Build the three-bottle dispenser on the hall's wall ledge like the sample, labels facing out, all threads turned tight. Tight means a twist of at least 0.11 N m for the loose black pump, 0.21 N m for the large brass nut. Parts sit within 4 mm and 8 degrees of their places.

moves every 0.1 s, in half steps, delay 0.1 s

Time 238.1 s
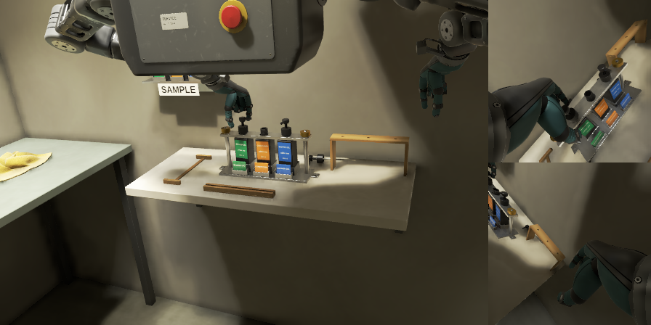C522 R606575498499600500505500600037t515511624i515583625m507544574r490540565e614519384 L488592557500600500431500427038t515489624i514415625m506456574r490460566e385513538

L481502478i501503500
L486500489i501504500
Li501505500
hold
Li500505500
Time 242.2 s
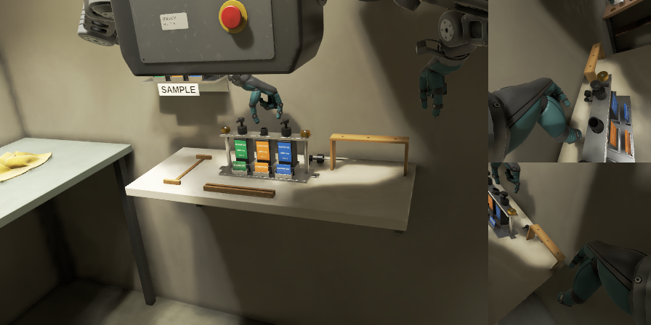C522 R606575498499600500505500600037t515511624i515583625m507544574r490540565e614519384 L510594567504600499404503472036t515489624i515418625m506456574r490460566e404512551

L570520504501538497500
L572520501501538497500
L575520496500538496500
L573526492500536496500
L568536492501536497500
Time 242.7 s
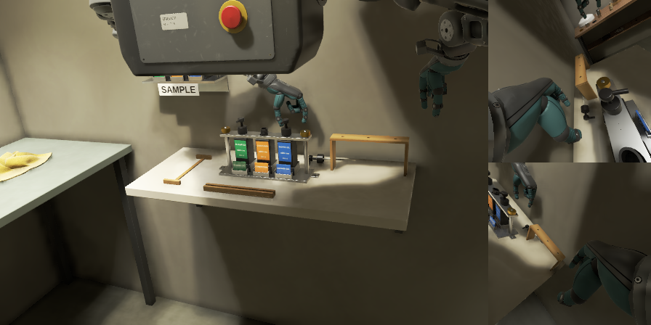C522 R606575498499600500505500600037t515511624i515583625m507544574r490540565e614519384 L532600569507600498401507511036t515489624i515418625m506456574r490460566e425517556

L556552493501530497500
L535566495501518497500
L514568498502508499500e543540479
L504556500502504499500e528526483
L503536501
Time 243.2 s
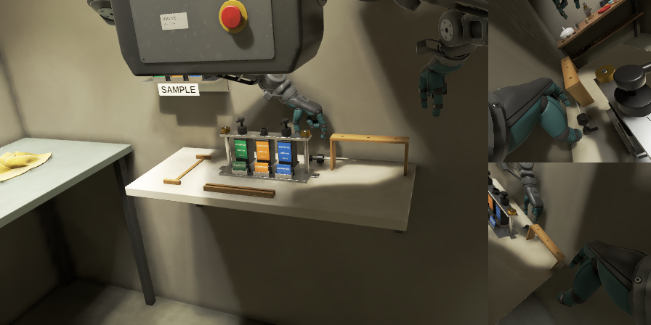C522 R606575498499600500505500600037t515511624i515583625m507544574r490540565e614518384 L544613567508600496406509532036t515489624i515418625m506456574r490460566e442531551

L500516500
hold
hold
hold
hold
L504512500502502499500
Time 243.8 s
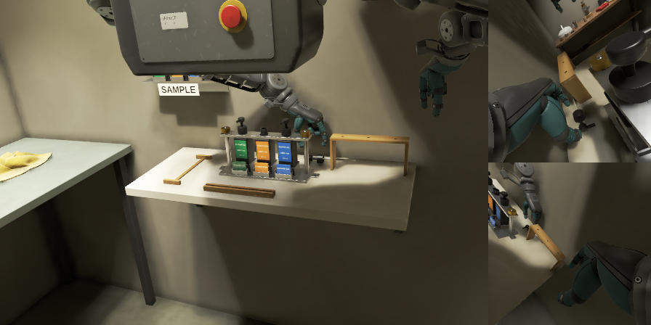C522 R606575498499600500505500600037t515511624i515583625m507544574r490540565e614518384 L545619568508600497406509533036t515489624i515418625m506456574r490460566e445533550

L508526499501504497500
L509532496
L505532498
L502528499
L500524500
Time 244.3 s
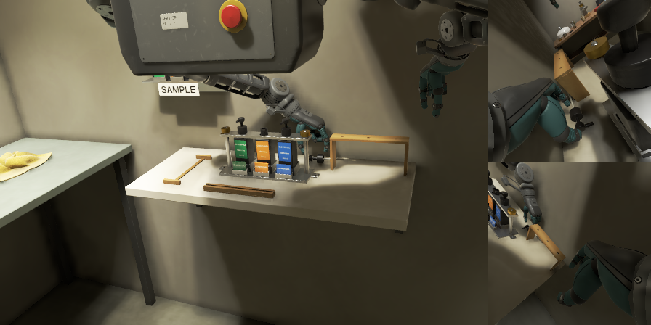C522 R606575498499600500505500600037t515511624i515583625m507544574r490540565e614518384 L546625567510600497407510535036t515489624i515418625m506456574r490460566e448537547

L500514500
L500506500
hold
Lt500494500i500505500
hold
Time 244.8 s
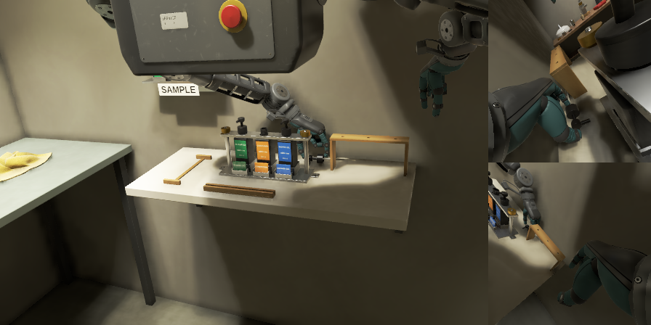C522 R606575498499600500505500600037t515511624i515583625m507544574r490540565e614518384 L546628567510600497407510535036t515489624i515418625m506456574r490460566e450539545

Lt500494500i500505500
Lt500496500i500505500
Lt500497500i500505500
Lt500499500i500503500
Lt500493499i501508499m500500498r500500498
Lt501487498i502513497m500500497r500500497
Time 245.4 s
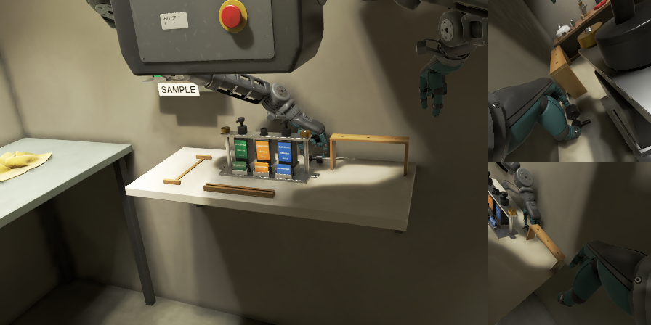C522 R606575498499600500505500600037t515511624i515583625m507544574r490540565e614518384 L546628567510599497407510535028t515483624i515424626m506456574r490460566e450539545

Lt501486498i502514497m500500497
Lt501485497i501515497m500500497r500500497
Lm500500497r500500497
Lm500500497
Lt501485498m500500497r500500497
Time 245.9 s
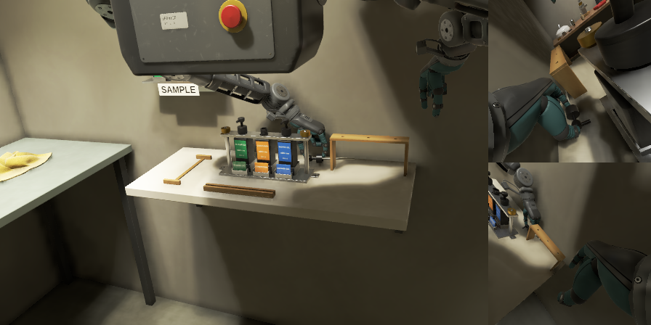C522 R606575498499600500505500600037t515511624i515583625m507544574r490540565e614518384 L546628567510600498407510535026t515482624i515425625m506456569r490460561e450539545

L500496500
L500482500m500500497r500499497
L500462500
L503436501m500500497r500499498e473462529
L501416502e467448534
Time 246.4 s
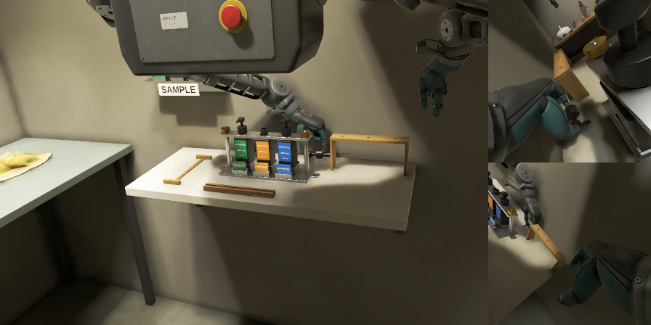C522 R606575498499600500505500600037t515511624i515583625m507544574r490540565e614518384 L546624567510600498407510535026t515482624i514425625m506456565r490459557e448537547

L501402502e466444532
L499400498m500499499r500499499e469444529
L501400493500500500500e470442526
L504406483500496500500e473442523
L511432456500484500500e480444520
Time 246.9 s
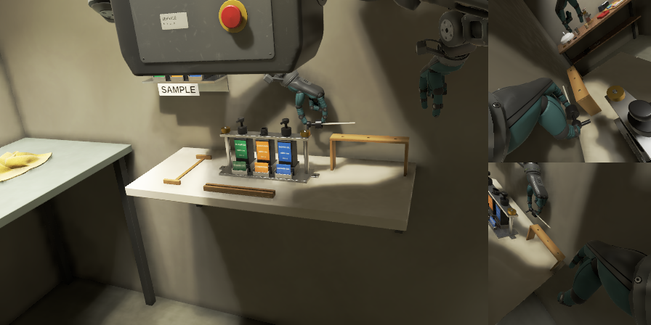C522 R606575498499600500505500600037t515511624i515583625m507544574r490540565e614518384 L546597566510600498407510534026t515482624i514425625m506455563r490457556e439522555

L518464431500474500500e494448516
L517498420497472499500e504466509
L515518426497472499500e506502499
L515530426497472499500e504538489
L518534422497472499500
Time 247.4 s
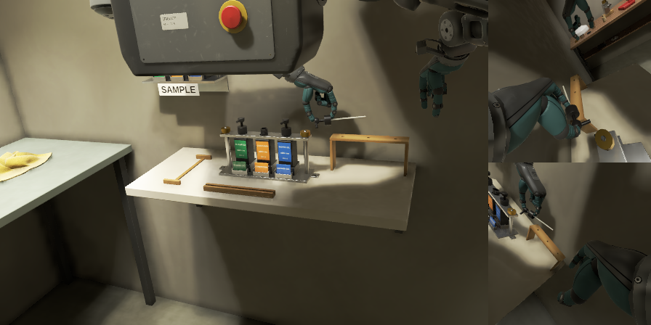C522 R606575498499600500505500600037t515511624i515583625m507544574r490540565e614519384 L550593549510600500401510512026t515482624i514425625m506455563r490457556e438513558

L519538424500470500500
L517550429502470499500
L516562436501474497500
L511574451499482498500
L507580471500488500500
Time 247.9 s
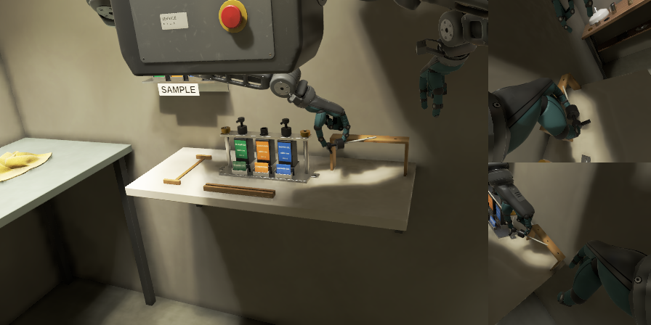C522 R606575498499600500505500600037t515511624i515583625m507544574r490540565e614518384 L555606529510599502401511488026t515482624i514425625m506455563r490457556e440534549

L501584488e514544468
L500578496e512534473
L500562500502498499500e510526478
L500542500e506518484
L499520503500500500500e503508492
